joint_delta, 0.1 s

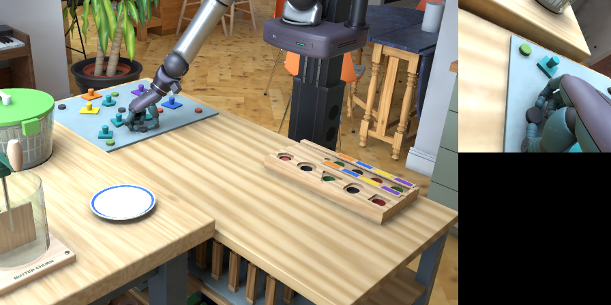R joints -4 72 -22 85 -24 -11 54, 644 -128 6, 0 1 -100, 91 -42 0, 15, tips 17 26 107, 17 67 108, 6 43 74, -10 40 66, -21 39 59. Torso joints 846. Base. Camera 1576 1157 751, -64 -62 -46, -71 70 4

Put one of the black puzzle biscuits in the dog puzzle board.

R498507496497500497505497t501502499i501495500m500500500r500500500l500500499 B500500500
